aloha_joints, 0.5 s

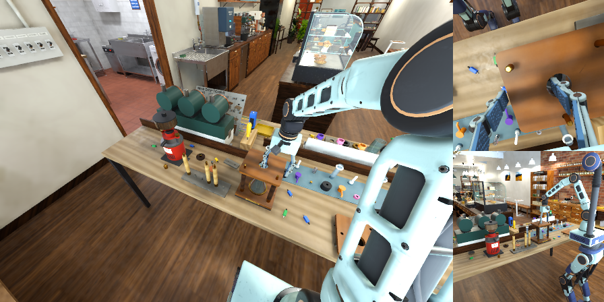R joints -9 22 12 106 -6 53 24, 466 153 213, -1 0 -100, 1 100 0, 84. Torso joints 384. Base. Head 25 44. Camera -6 170 724, 65 30 -69, 42 -91 0
[-0.165, 0.390, 0.209, 1.844, -0.098, 0.925, 0.427, 0.61, 0.384, 0.000, 0.000, 0.000, 0.437, 0.768]

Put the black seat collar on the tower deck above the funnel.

[-0.158, 0.361, 0.214, 1.823, -0.090, 0.973, 0.410, 0.61, 0.384, 0.000, 0.000, 0.000, 0.437, 0.768]
